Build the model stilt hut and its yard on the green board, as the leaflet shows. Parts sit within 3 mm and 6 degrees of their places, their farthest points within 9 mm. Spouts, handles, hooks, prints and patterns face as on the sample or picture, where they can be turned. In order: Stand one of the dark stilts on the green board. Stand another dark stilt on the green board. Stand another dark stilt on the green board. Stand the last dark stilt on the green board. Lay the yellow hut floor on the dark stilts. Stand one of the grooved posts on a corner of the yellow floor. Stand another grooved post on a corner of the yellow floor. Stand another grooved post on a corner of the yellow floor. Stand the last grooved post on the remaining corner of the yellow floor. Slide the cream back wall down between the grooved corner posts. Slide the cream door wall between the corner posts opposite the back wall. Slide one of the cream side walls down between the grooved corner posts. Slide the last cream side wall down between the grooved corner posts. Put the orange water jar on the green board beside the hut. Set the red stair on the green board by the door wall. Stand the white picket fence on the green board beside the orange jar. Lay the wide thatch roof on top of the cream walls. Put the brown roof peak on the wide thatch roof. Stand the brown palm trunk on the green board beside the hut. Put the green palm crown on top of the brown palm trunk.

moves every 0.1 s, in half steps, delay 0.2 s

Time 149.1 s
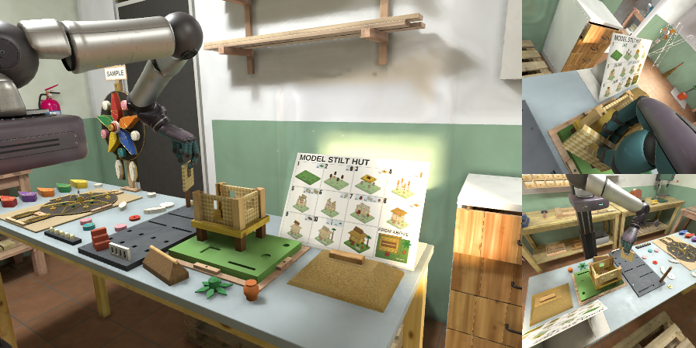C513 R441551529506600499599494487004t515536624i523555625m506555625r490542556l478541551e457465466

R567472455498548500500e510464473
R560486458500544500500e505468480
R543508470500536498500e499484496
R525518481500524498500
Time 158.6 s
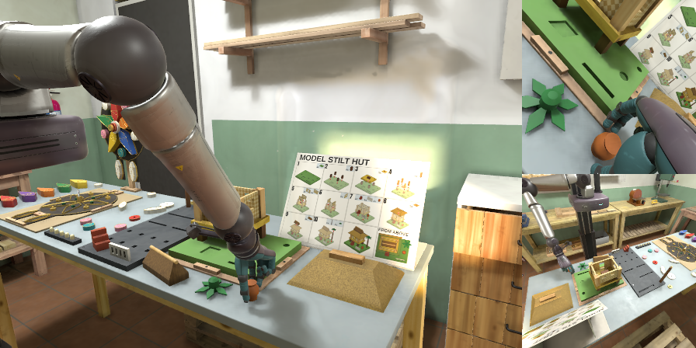C513 R491607437500600500530500595050t515514624i524579626m507579625r490540566l479539559e461487360

hold
Rt500505500i500495500m500495500
hold
Rt500505500i500495500m500495500
Rt500504500i500494500m500495500
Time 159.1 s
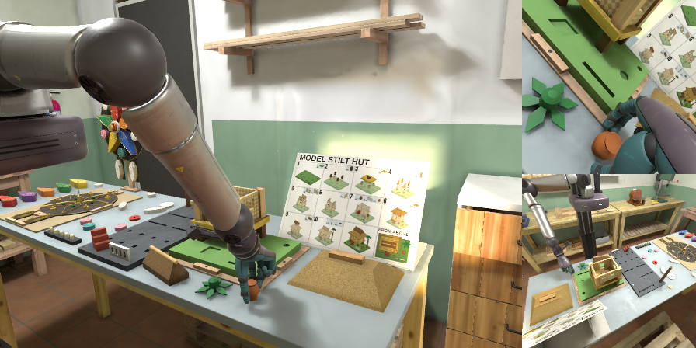C513 R491607437500600499530500595046t515516624i524577626m507576625r490540566l479539559e461487360

Rt500504500i500494500m500495500
Rt500504500i500494500m500495500
Rt500504500i500494500m500495500
Rt500499500i500494500m500495500
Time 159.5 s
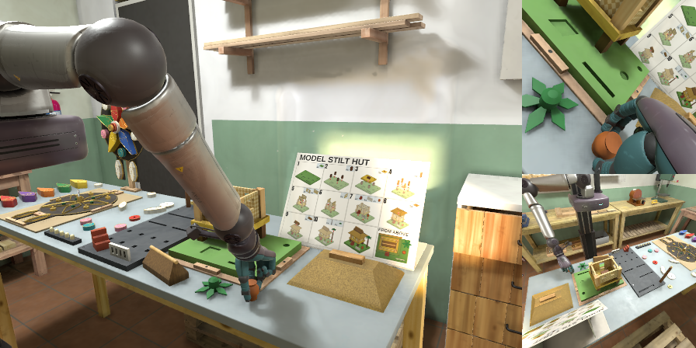C513 R491607437500600499530500595034t515521624i524570626m506570625r490540566l479539559e461487360

Rt500502500i500498500m500499500
Rt500508499i500497499m500499499r500500499l500500499
Rt501515497i499496498m500497498r500500497l500500497
Rt501515497i499494498m500495498
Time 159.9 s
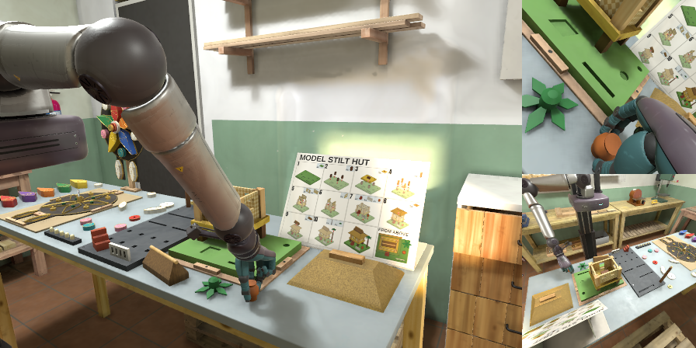C513 R491607437500600499530500595032t515520625i524566626m507567626r490540566l479539559e461487360

R500492500t502515497i499492498m499493498r500500497l501500497
R500476502t502514497r500500497l501501497
R504458517r500500497
R508442542m500494498r500500497l500500498
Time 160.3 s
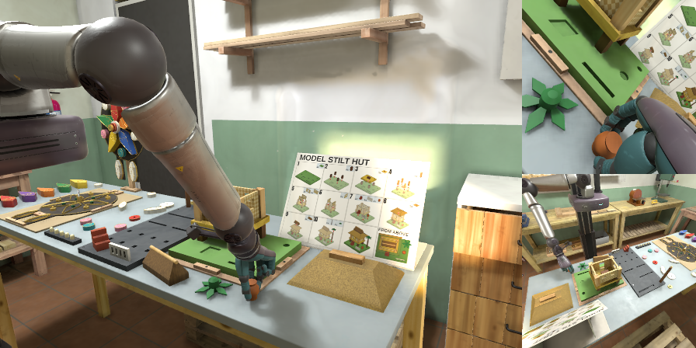C513 R491606437500600499530500595029t515523624i524567626m506567625r490540562l479539555e461486360

R514442571500502500500r500500497l500500498
R521452596
R523468610
R526482619r500501498l500501499
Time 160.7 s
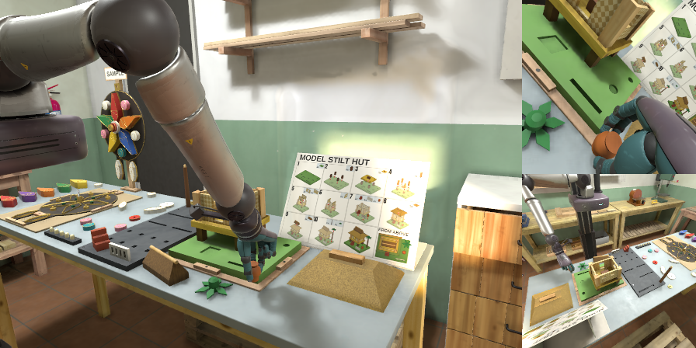C513 R493597446500600499531501595029t515523624i524567626m506567625r490540559l479540553e467476369

R526494619500502500500
R526504619
R522514602r499501499l500501499
R515524577
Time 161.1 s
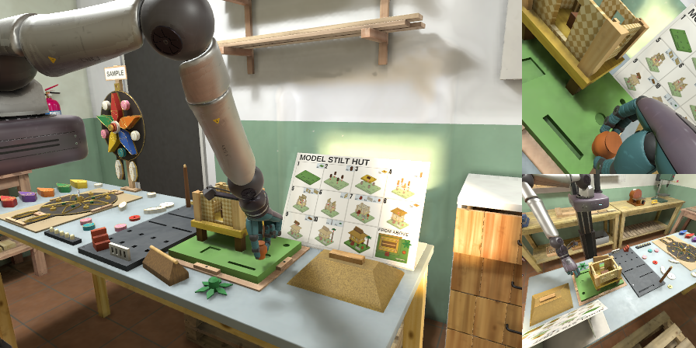C513 R497595466500600499531501595029t515523624i524567626m506567625r491541557l479541552e475473389

R508526546
Ri498491498r500502499
hold
hold
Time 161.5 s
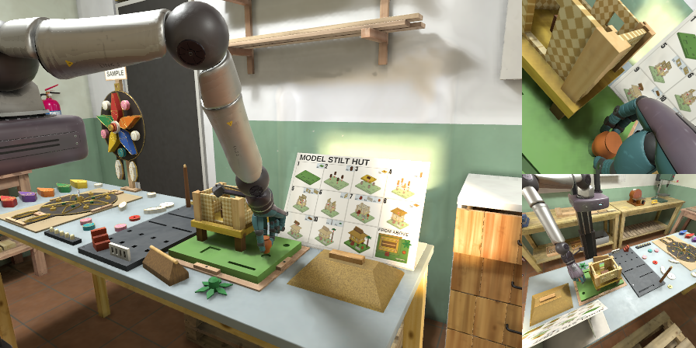C513 R499598476500600499532501595029t515523624i524567626m506567625r490542556l478541551e477475399

hold
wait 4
R498510498500500502500
R498520498501500504500
R498526498
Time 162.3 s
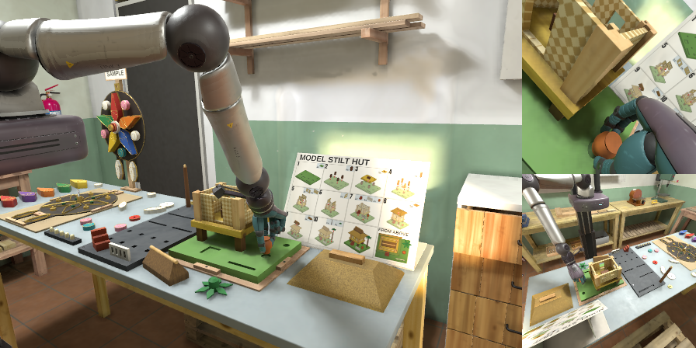C513 R499598476500600499532501595029t515523624i524567626m506567625r490543556l478541551e477476399

R500526498
R498518498
hold
hold
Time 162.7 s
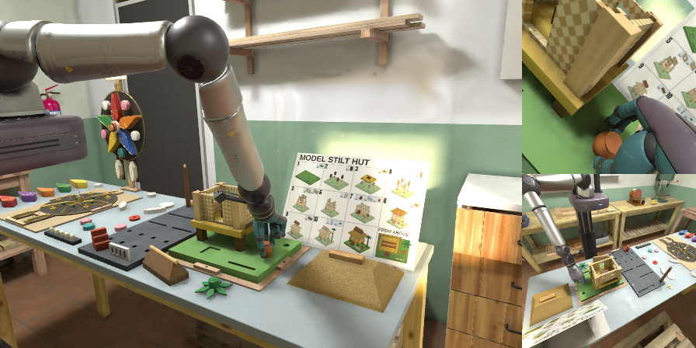C513 R499602476498600500532501595029t515523624i524567626m506567625r490543556l478541551e477480398

hold
R498502500t501507499i499496499m500497499
Rt500501500i500500501m500499500
Rt500498500i500502500m500502500
Rt500496500i500504500m500504500
Rt500490500i500512499m500511500r500499502l500499501
R500498498t500487500i500516499m500515500r500497503l501497503
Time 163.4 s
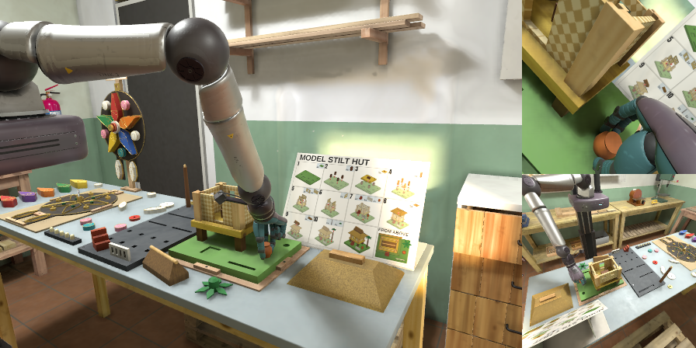C513 R499602476498600500532501595032t515521625i524569626m506568625r490543556l478541551e477481398

R500480498t500491499i500511499r500499505l500498505
R500460500t500497500m500506500r500499504
R498440500500502500500l500500502
R498426500500504502500r500500502l501500502
